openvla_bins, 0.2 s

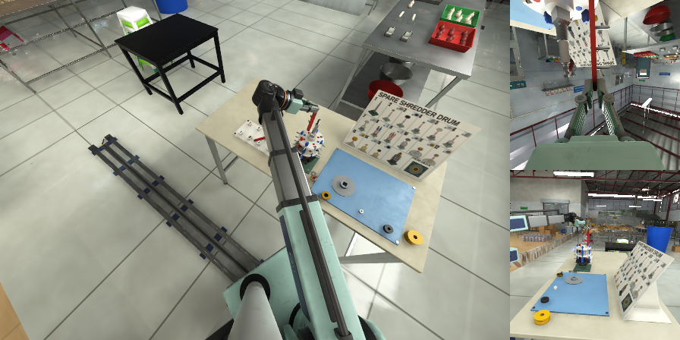R 240 -252 690, 91 6 40, -16 -86 49, 7. Base. Camera 783, 0 -49 -87

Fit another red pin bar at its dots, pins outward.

128 130 131 128 128 128 1 128 128 128
